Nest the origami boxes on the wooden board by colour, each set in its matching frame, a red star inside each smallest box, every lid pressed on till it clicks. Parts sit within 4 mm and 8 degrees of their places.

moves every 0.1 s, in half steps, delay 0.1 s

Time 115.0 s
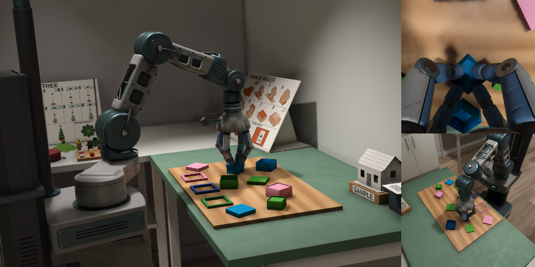C512 R522620695500600500552501586026t500478658i521500658m500523658r476500658e464524666

R500510500
R500508500502500499500
hold
hold
R500494500
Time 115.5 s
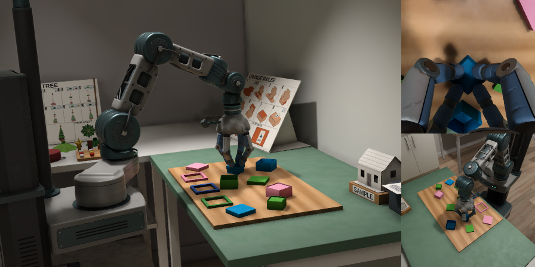C512 R522621695500600500552500586026t500478658i521500658m500523658r476500658e464524666

R500482500
R500470500
R500466500
R500476500
hold
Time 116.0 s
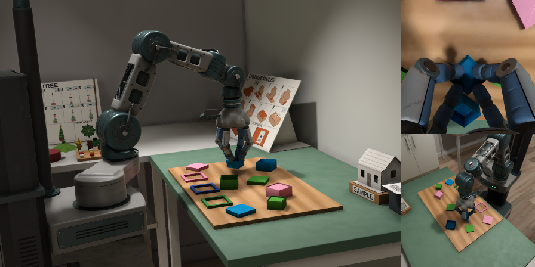C512 R522615695500600500552500586026t500478658i521500658m500523658r476500658e462523665

hold
hold
R514490503
R532482504500498500500
R558480509
R578484511500498500500
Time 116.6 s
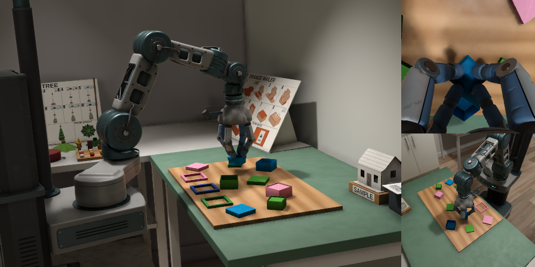C512 R526613696500600500551500586026t500478658i521500658m500523658r476500658e467524665

R592492512500498500500e575540514
R589500511500498500500
R567504511500498500500
R544504508
R520502502
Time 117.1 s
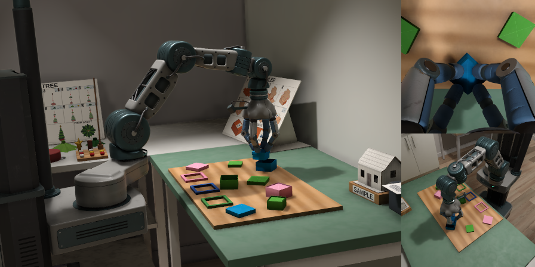C512 R546612699499600500549501587026t500478658i521500658m500523658r476500658e484533668

hold
R500498500
hold
hold
R500510500502498499500
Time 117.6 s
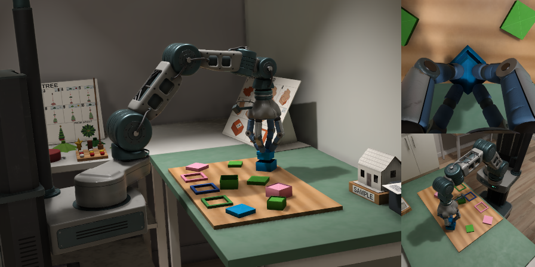C512 R548612699500600500549500587026t500478658i521500658m500523658r476500658e484534668

R500520500
R500526500
R500526500499500498500
R500524500
R498520501
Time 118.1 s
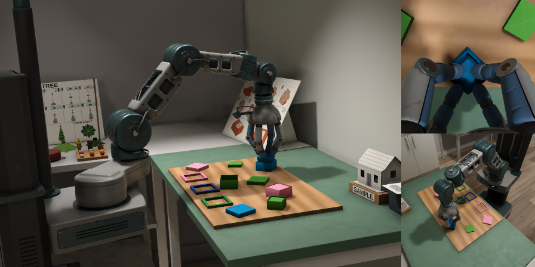C512 R548616699500600500549500587026t500478658i521500658m500523658r476500658e485534668

R500514500
R500508500
R500504500
hold
hold
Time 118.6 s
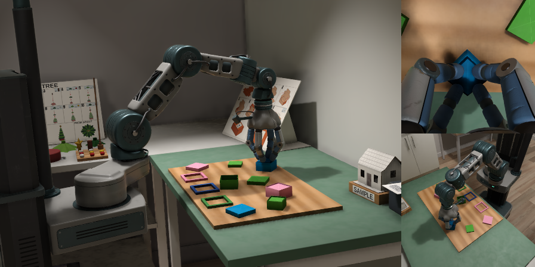C512 R548620699501600500549499587026t500478658i521500658m500523658r476500658e485535669

hold
Rt500501499i497500498m500496498r505500498
Rt500498499i502500499m500500499r500500499
Rt500495500i505500500m500503500r498500500
Rt500495500i506500500r497500499
Rm500503500r497500500
Ri502500500
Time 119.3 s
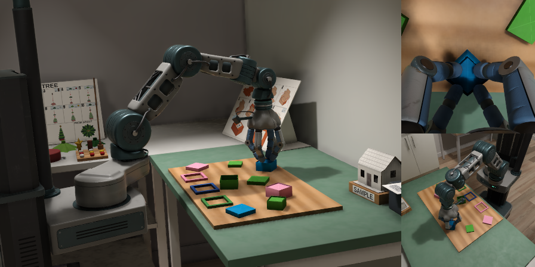C512 R548620699501600500549499587033t500474657i526500657m500526658r474500657e485535669

hold
hold
R500494500
R496486502500498500500
R484484509500492500500
R467488520500484500500
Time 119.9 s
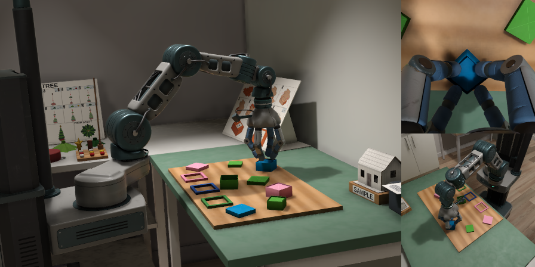C512 R547618700501600500547499588035t500473657i527500657m500527657r473500657e484534669

R444496536500478500500
R426500550500474500500
R416504554498474501500
R421504550500474500500
R440504538501478502500
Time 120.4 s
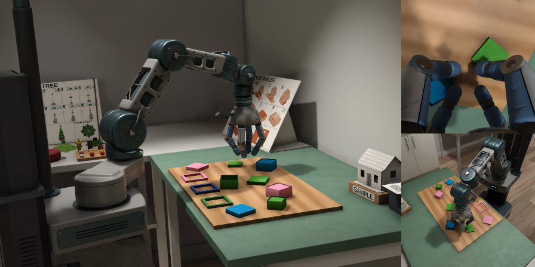C512 R529618712501600500526500597035t500473657i527500657m500527657r473500657e471529673

R461502525501482502500
R483502511
R494500502
R500500500500500500500
R500500500
hold
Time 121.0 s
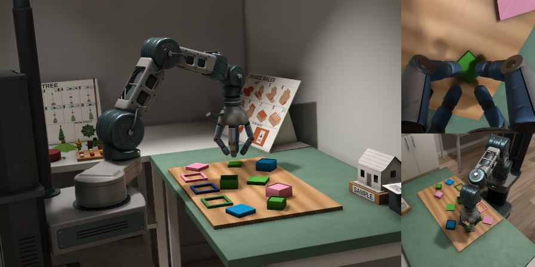C512 R523618715500600500518500598035t500473657i527500657m500527657r473500657e468529674

R500506500
R500520500
R500530500498500501500
R500530500
R499522498
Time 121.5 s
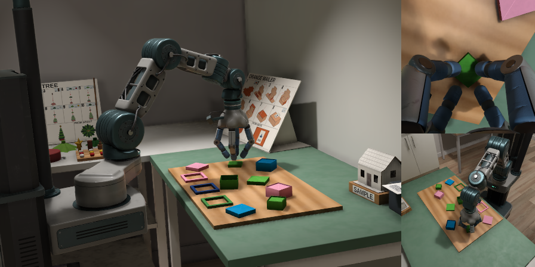C512 R523623715500600500518500598035t500473657i527500657m500527657r473500657e470530676

R499516498
R500508500
hold
hold
Rt500505500i495500500m500495500r505500500
hold
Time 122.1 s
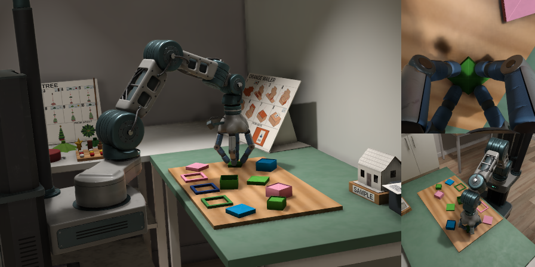C512 R523625715500600500518500598034t500473657i527500657m500526657r473500657e470531676

R502500499t500505500i495500500r505500500
R502502499t500505500i495500500m500495500r505500500e495508504
Rt500500499i500500499m500499500r502500500e494506502
Rt500503499i495500498m500495498r505500498
Rt500503498r505500497
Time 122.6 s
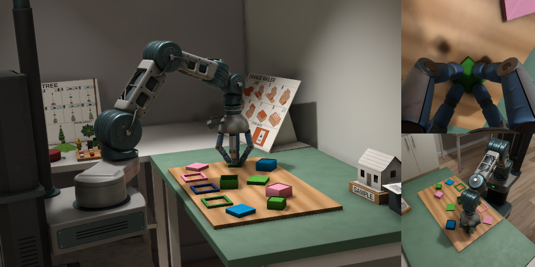C512 R523625715500600500518500598026t500477658i523500658m500523658r478500658e470531676

hold
hold
R499488498i495500498
R500472496500502500500
R503454481
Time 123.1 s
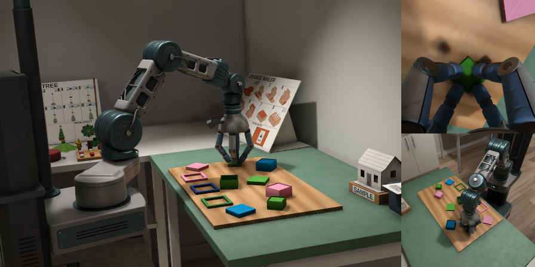C512 R523623714500600500519500598026t500477657i523500658m500523658r478500657e469530676

R507444460500504500500
R514448429
R520460407500504500500
R522478396500506500500
R520492392498506501500
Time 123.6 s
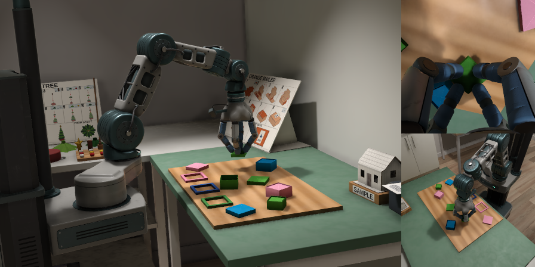C512 R527612696501600500522499597026t500477657i523500658m500523658r478500657e466524665

R520500392498504501500
R522500391498504501500
R522500391498506501500
R522500391500506500500
R522500391500506500500
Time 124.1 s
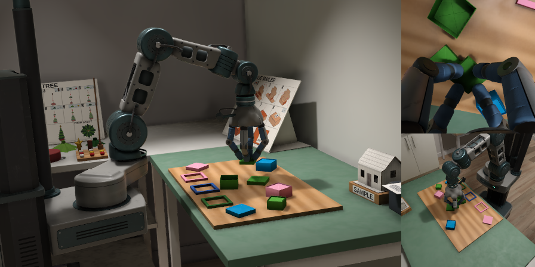C512 R533612668500600500527500596026t500477657i523500658m500523658r478500657e467520654

R520500392e513500469
R520500392498504501500
R520500392498506501500
R522500391500506500500
R522502391500506500500
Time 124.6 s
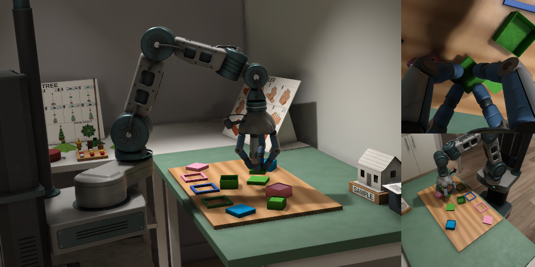C512 R538612639500600500531500595026t500477657i523500658m500523658r478500657e471520644

R521506394
R521508394498506501500
R522510396
R518510404499506498500
R514510425
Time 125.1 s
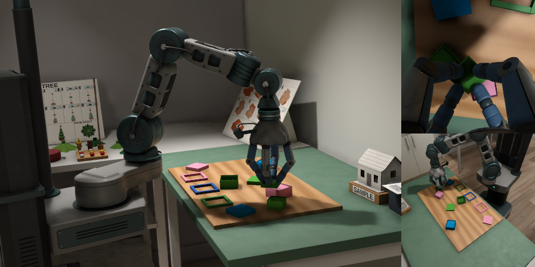C512 R544614612500600500535500594026t500477657i523500658m500523658r477500657e480522633

R508506451500504500500
R504502479
R502502495
hold
R500500500
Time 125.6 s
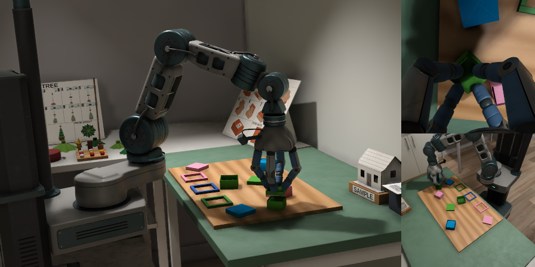C512 R545615605500600500537500593026t500477657i523500658m500523658r477500657e483522629

hold
R503502501497500503500
R508508503493502509500
R510512504493502514500
R510512504494500516500
R505512502496500510500
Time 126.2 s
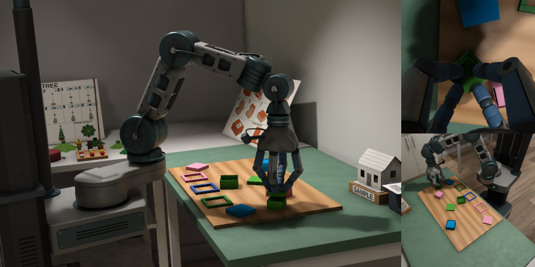C512 R546616606493600496537506592026t500477657i523500658m500523658r477500657e489525630

R503512501498500505500
R497508499
R497504497
R495502498
R493502499499500498500
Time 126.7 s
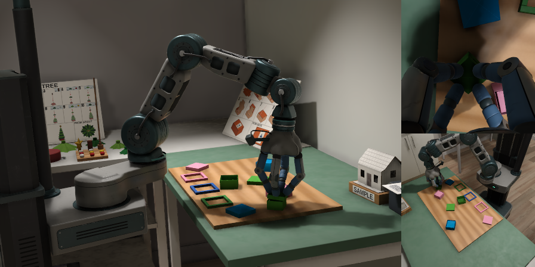C512 R546619606489599495537509592026t500477657i523500658m500523658r477500657e491526630

R492502497501500493500
R492504497505500487500
R492506497508500484500
R495506498507500486500
R497504499503500492500
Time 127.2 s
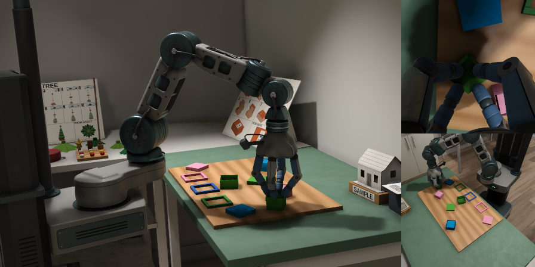C512 R545620605497600498538503593026t500477657i523500658m500523658r477500657e486524629

hold
hold
hold
R500504500
R500508500
R500508500
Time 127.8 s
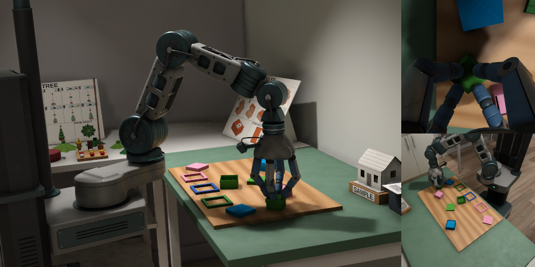C512 R544621605500600499538501593026t500477657i523500658m500523658r477500657e484523629

R500508500
Re500508504
R500502500
R498494501
R500482500
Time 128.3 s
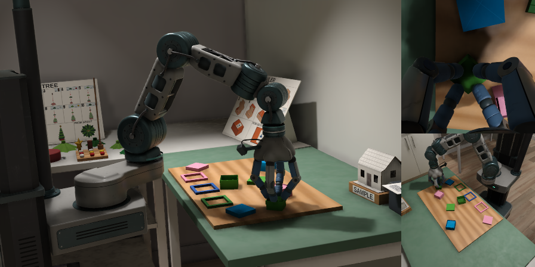C512 R544621605500600499538501593026t500477657i523500658m500523658r477500657e484524629

R500470500
R500466500
R500476500
hold
hold
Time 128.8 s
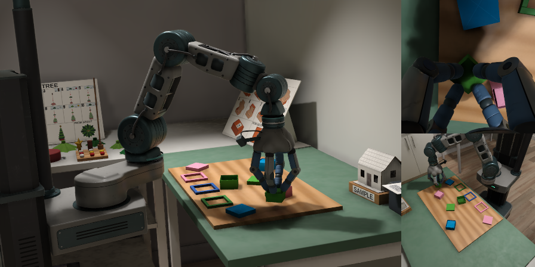C512 R544615605500600499538501593026t500477657i523500658m500523658r477500657e482523630

hold
R494490511500496500500
R485480526500492500500
R469472552500490500500
R458472571500490500500
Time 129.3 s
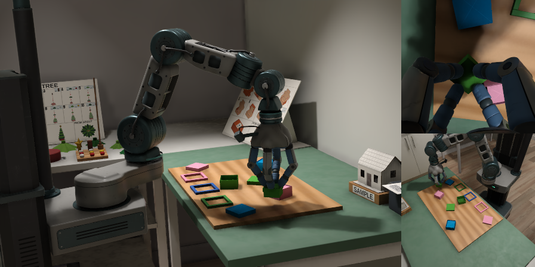C512 R541612610500600499533501594026t500477657i523500658m500523658r477500657e477521634

R453480585500488500500
R452492587500486500500
R451500590501486502500
R451502590501488502500
R451504590501488502500
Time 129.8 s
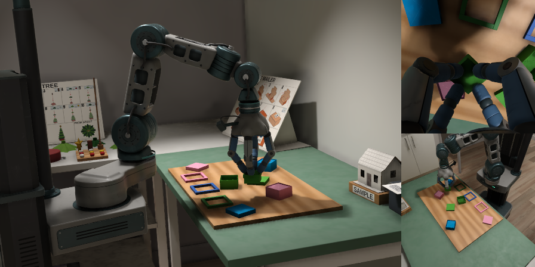C512 R528609633501600499522501597026t500477657i523500658m500523658r477500657e462517644

R450506588501486502500
R452508587500486500500
R455510579502488499500
R466508559503490501500
R479506539501492502500
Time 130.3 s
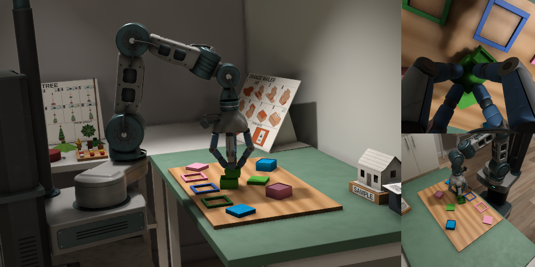C512 R517612654501600500511500599026t500477657i523500658m500523658r477500657e451516650

R491502519
R496500506500498500500
hold
hold
R502510499
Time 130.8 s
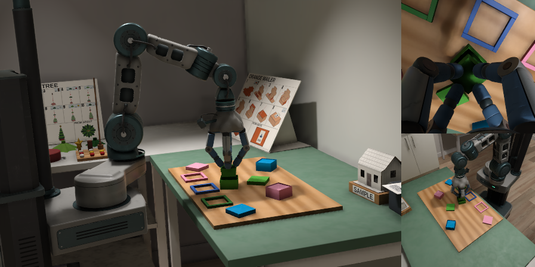C512 R515612657500600499509501600026t500477657i523500658m500523658r477500657e450516651

R502520499503500501500
R501526497
R501526497
R499524498
R500520500
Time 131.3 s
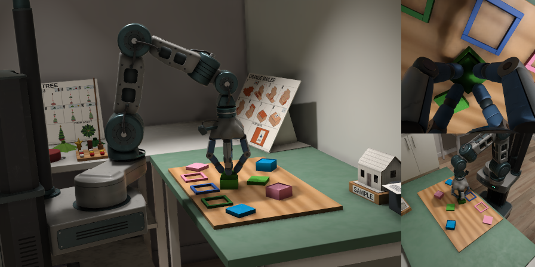C512 R516618656500600500509500600026t500477657i523500658m500523658r477500657e453517651

R500514500
R500508500
hold
hold
hold
Rt500503499i496500498m500496498r504500498
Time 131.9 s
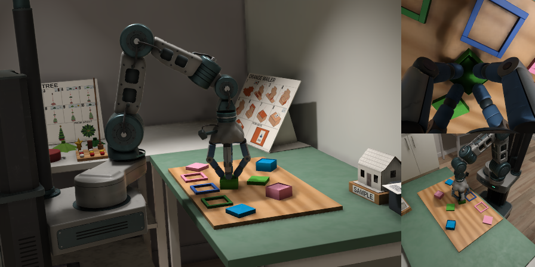C512 R515620656500600500509500600026t500477657i523500658m500523658r477500657e454517651

Rt500500499i499500499m500499499r501500499
Rt500497500i503500500m500503500r497500500
Rt500496500i504500500m500504500r496500500
Rm500504500
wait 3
R500494500t500494500i506500500m500506500r494500500
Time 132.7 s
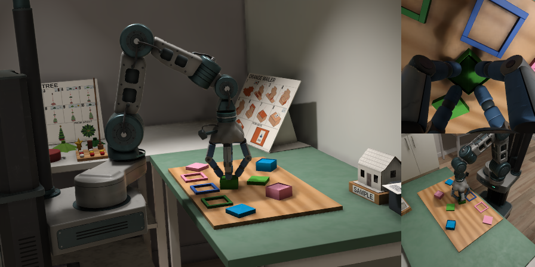C512 R515620656500600500509500600034t500473657i527500657m500527657r474500657e454517651

R503488501500502500500
R515486505500508500500
R532490508500512500500
R554496515500518500500
R569500521500520500500
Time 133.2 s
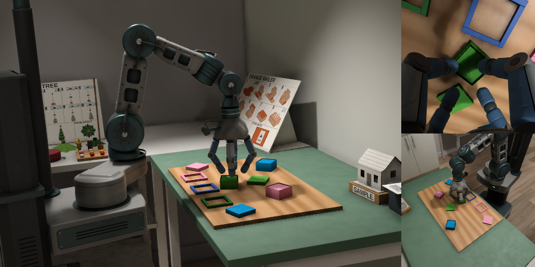C512 R522617658500600500518500598046t500467657i532500658m500532657r468500657e459518651

R577504524500522500500e566524512
R572504522500522500500
R554504516501518497500
R536502509501514497500
R517500504
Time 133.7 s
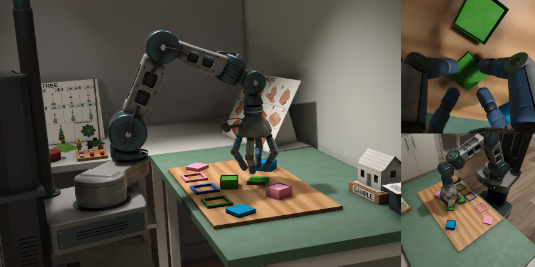C512 R537618663500600500534500594046t500467657i533500658m500533657r468500657e473523653

R505500502500504500500
hold
hold
hold
R500512500
R500524500
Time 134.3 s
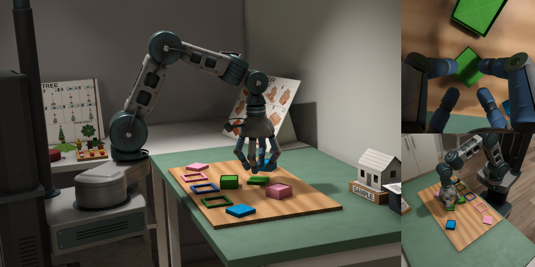C512 R538618663500600500536500593046t500467657i533500658m500533657r468500657e474524653

R500530500
R500526500
R500520500
R500512500
R500504500
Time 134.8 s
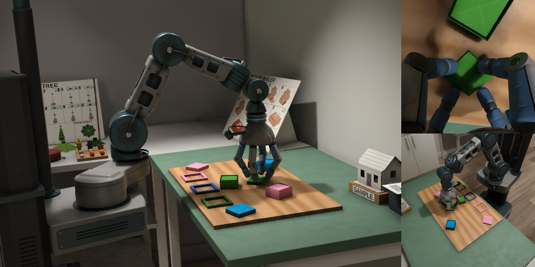C512 R538625663500600500536500593046t500467657i533500658m500533657r468500657e476525654

hold
hold
R500500500t500505500i495500500m500495500r505500500
hold
R500502500t500505500i495500500m500495500r505500500
Rt500505500i495500500m500495500r505500500
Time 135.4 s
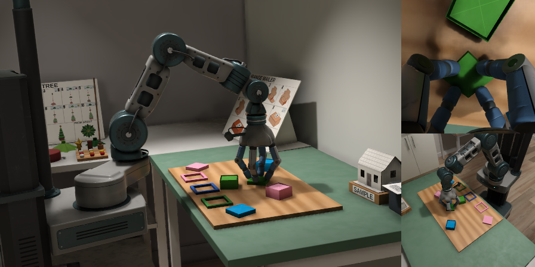C512 R538625663500600500536500593037t500472658i528500658m500528658r472500658e476525654

Rt500502500i495500500m500495500r505500500
Ri498500499m500498499r502500499
Rt500504498i495500497m500495497r505500497
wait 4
R500488500
R497472499502498499500
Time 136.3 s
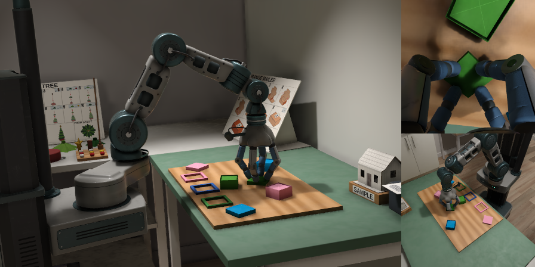C512 R538624663500600500536500593037t500472657i528500657m500528657r472500657e476525654

R485456495501492497500
R468448490500486500500
R446454484500482500500
R430468477500480500500
R424484478500478500500
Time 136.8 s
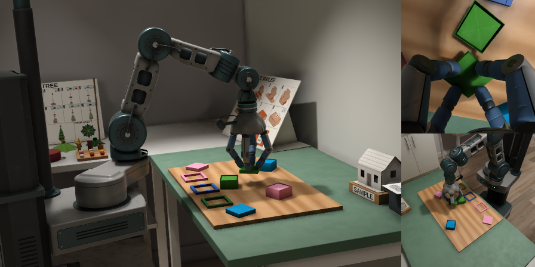C512 R528614660501600501524499597037t500472657i528500657m500528657r472500657e462519652

R426496479499478503500
R443504483499480503500
R463504489498486501500
R482502494498492501500
R495500498
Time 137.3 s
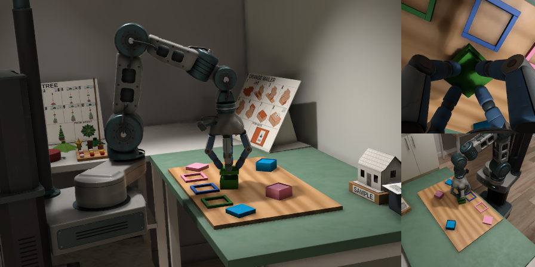C512 R515613656501600500509500600037t500472657i528500657m500528657r472500657e450516651

hold
hold
hold
R506504504498502505500
R509510507494502511500
